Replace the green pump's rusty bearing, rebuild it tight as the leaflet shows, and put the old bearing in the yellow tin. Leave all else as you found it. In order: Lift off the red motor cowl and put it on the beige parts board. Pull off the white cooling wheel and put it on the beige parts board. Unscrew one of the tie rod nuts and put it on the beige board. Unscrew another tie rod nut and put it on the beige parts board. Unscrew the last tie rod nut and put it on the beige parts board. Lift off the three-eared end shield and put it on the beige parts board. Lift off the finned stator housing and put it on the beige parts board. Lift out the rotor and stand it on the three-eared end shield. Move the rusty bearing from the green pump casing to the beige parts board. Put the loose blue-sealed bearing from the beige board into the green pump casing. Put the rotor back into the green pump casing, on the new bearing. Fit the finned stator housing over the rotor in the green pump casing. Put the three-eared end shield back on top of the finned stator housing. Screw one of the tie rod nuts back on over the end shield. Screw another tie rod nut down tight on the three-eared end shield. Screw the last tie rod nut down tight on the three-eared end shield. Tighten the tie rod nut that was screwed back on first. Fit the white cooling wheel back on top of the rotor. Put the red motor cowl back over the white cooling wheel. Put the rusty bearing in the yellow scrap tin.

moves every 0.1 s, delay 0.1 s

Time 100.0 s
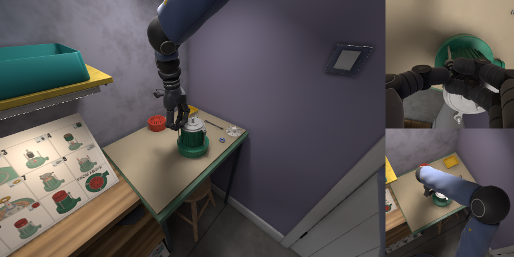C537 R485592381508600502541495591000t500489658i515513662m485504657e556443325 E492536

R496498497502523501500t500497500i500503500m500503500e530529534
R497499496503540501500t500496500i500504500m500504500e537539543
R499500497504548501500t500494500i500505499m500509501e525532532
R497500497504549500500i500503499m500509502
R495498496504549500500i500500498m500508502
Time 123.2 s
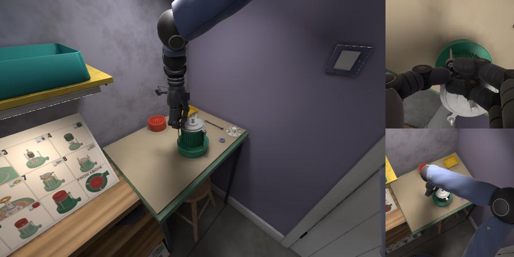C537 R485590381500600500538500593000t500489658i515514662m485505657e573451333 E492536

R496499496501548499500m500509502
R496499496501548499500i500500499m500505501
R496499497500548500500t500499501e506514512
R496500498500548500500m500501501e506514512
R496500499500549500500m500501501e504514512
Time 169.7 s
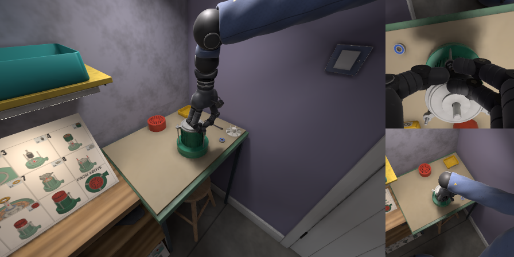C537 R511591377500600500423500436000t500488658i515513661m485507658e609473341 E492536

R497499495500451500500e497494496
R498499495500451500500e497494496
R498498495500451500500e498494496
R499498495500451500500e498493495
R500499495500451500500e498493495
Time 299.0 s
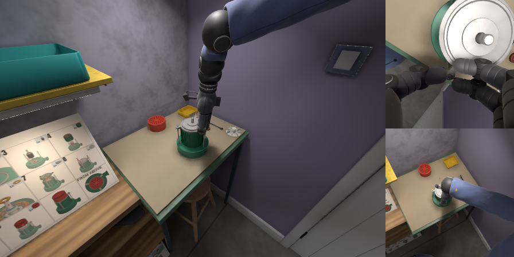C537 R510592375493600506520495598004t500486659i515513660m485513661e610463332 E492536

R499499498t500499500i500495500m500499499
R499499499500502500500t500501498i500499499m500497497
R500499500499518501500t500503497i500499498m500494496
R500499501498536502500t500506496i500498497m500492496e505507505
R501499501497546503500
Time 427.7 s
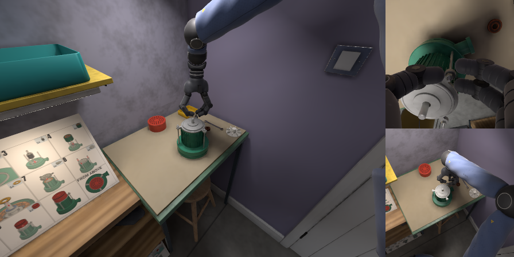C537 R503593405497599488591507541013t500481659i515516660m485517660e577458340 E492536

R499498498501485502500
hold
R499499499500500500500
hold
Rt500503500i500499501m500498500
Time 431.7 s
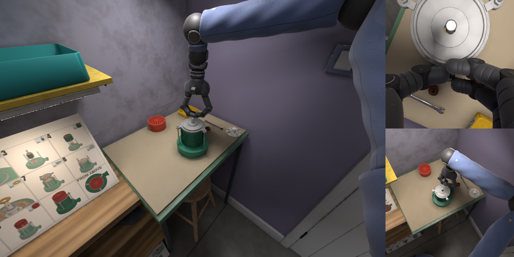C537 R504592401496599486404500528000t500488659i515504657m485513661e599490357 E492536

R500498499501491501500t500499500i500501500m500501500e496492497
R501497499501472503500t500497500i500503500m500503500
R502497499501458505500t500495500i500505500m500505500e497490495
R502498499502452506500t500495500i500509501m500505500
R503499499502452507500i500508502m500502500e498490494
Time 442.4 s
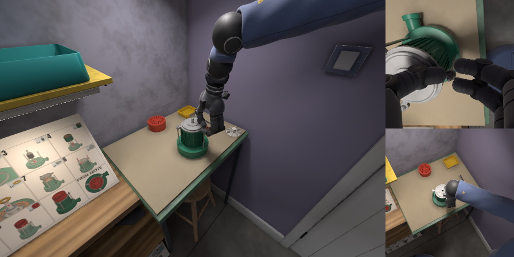C537 R514593376490599510553514416006t500485659i515514660m485514660e621474335 E492536

R499499498500500500500t500504500i500495500m500499499
R499499499500501500500t500499499i500495500m500500499
R499499499500500500500t500503497i500499499m500496497
R499499499500499500500t500508494i500496496m500490495
Rt500511493i500494495m500488494
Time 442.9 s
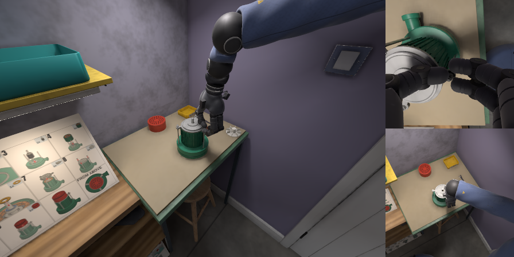C537 R514593376490599510553514416001t500487659i515508660m485513660e621474335 E492536

R499498499500501500500
Rt500512493m500487494
R499499498500499499500t500512492i500497499m500486493
R499499498500499500500t500513492m500485493
R500499498500504500500t500514491i500497499m500484492
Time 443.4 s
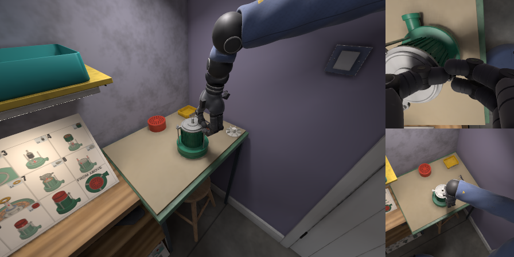C537 R514592376490599509553513417000t500488659i515502655m485513661e620474335 E492536

R500499497498521502500t500515490i500496498m500483491e503503500
R500500496497538504500t500516488i500495497m500482490
R500500496496540504500t500517489m500481490
R500500496497533503500e504506503
R500500496497528502500i500495498e502503501
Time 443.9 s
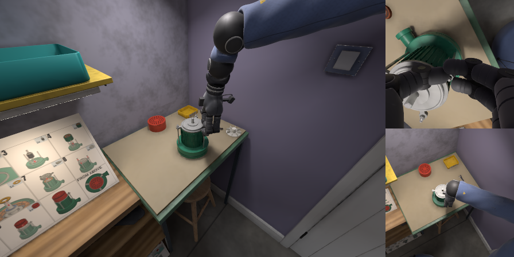C537 R514592376489599510513511401000t500488659i515501655m485513662e622476336 E492536

R500500496497526502500e503504502
R499500497497526502500e503506503
R499500497498526502500t500517488i500495497m500480488
R499500496498527502500
R499500497497527502500e503505502
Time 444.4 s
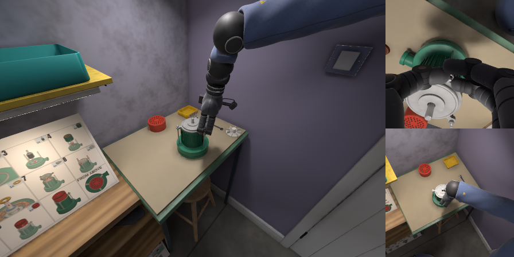C537 R514592375490599510463505407000t500489659i515501656m485513662e623477336 E492536

R499500497497526503500
R498500497498526503500
R498500497498526502500e501504503
R498499498497526502500
R498499498497526502500
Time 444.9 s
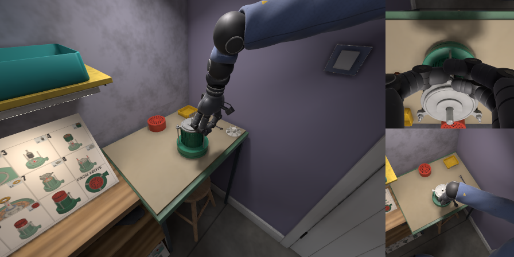C537 R514592374490599510424499435000t500489659i515501656m485513662e623479337 E492536

R498499498497527503500e502504502
R498499498497527503500
R498499498498526502500
R498500499498521502500t500517489m500478487
R498500500499514501500
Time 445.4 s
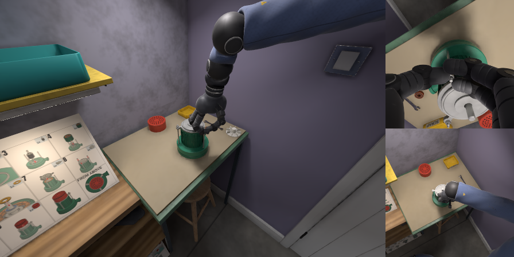C537 R513593373490599510403492478000t500489659i515501656m485514663e623480338 E492536

R499500500499510501500e500501500
R499500500499509500500m500477486
R499500500499509500500
R499500501499509501500
R499500501499513501500
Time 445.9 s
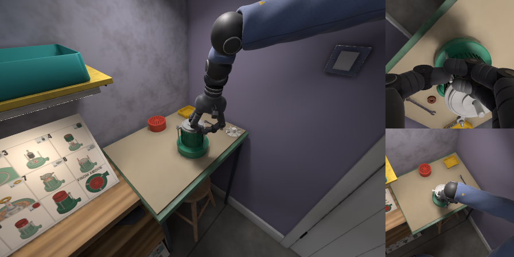C536 R513593373490599510400490500000t500490659i515501656m485514663e623480339 E492536

R498499501498520502500
R498499501498520502500t500515490i500494496m500477485
R499500501499514501500e501501500
R499500501499510501500
R499500501499509501500
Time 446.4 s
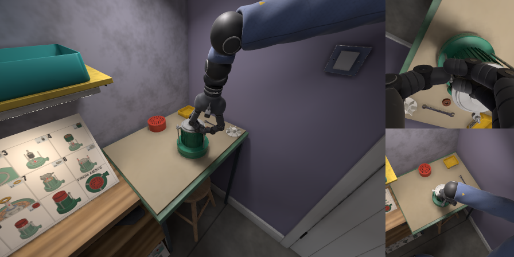C536 R512592373490599510405487528000t500490659i515501656m485514663e623481340 E492536

R499500501499509501500
R499500501500509500500
R499500501500509500500
R499500501499509501500
R499500501499508501500
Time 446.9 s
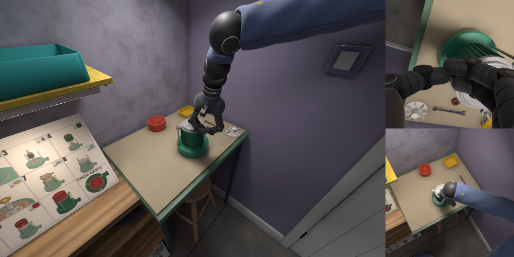C536 R512592373490599510411487544000t500490659i515501656m485514663e622482340 E492536

R499500501499508501500
R499500501499509501500t500515491m500476484
R499500500499509501500e501501500
R499500501499514501500
R498500501498520502500
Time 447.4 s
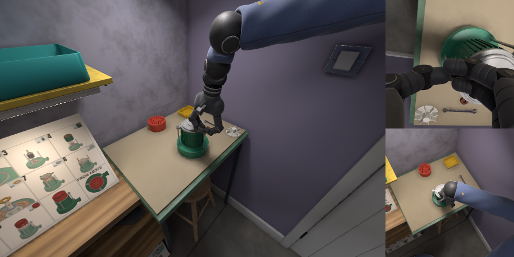C536 R511592373490599509420486558000t500490659i515501657m485514663e623482341 E492536

R498500501498520502500
R499500501499514501500
R499499499500499500500
hold
hold
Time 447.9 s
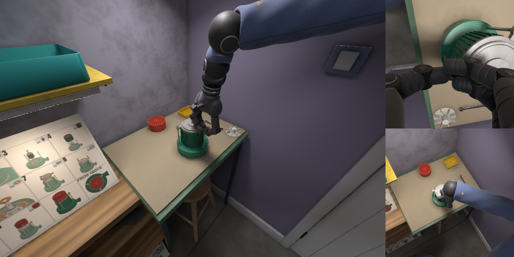C537 R511592373490599509435486575000t500490660i515501657m485514663e623484342 E492536

hold
hold
R499499499500499500500t500513492i500495496m500478486
R499498499501498499500t500506497i500498499m500489494
R499498499500499500500t500499500i500501500m500501500
R499497499500502500500t500498500i500502500m500502500
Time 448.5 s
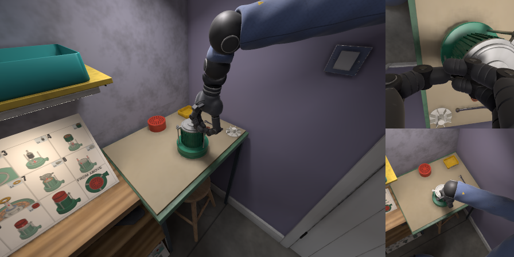C537 R511592373490599510432486572000t500490660i515501657m485514664e622484341 E492536

R499494499t500497500i500503500m500504500
R500491500t500496500i500504500m500505500
R507486506499499499500t500489499i500516502m500509498
R516485515498498498500t500489499i500518502e508496492
R527498526498498497500i500515502m500504497e512503494
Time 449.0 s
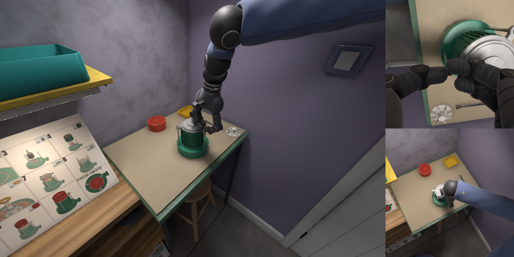C537 R513589375490599509433487573007t500484660i515507657m485519663e624483340 E492536

R536513533498498497500e515513499
R539522536499498497500i500503501e516519502
R539524536499498497500e513519504
R539525535499498497500i500501501e510518504
R539524536499499497500e508517505
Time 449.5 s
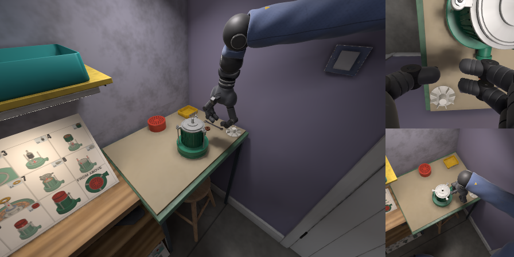C537 R531595392494600504430493571024t500475659i515522660m485523660e630488339 E492536

R539524536499499497500e506517506
R538525535499498497500e504516507
R536524533500498497500e501515508
R532522529500498497500e499513509
R521519520500499497500
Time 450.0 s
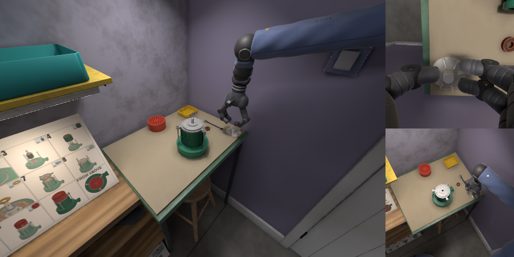C537 R552609411498600500428498569024t500475659i515522660m485523660e633496342 E492536

R511515510
R503508504
R500501500
hold
hold
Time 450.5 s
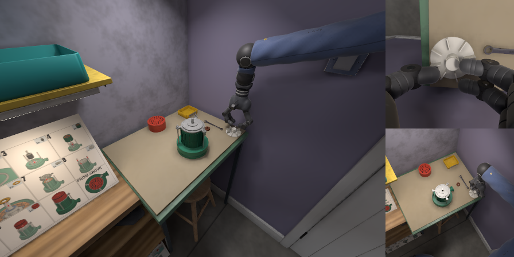C537 R558616417500600500427500568024t500475659i515522660m485523660e632500344 E492536

R498502499500502500500
R497505499500504500500
R497509499500506500500
R497511499500507500500
R498512499501505500500
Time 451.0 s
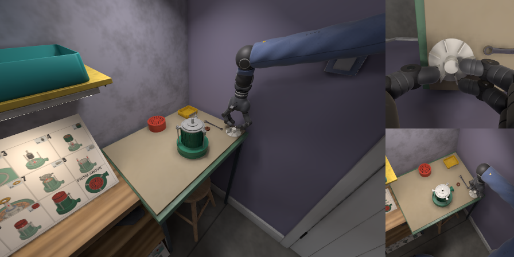C537 R558619417500600500431500572024t500475659i515522660m485523660e632501345 E492536

R499510499
R500508498500501500500
R499504499
R499501499
hold
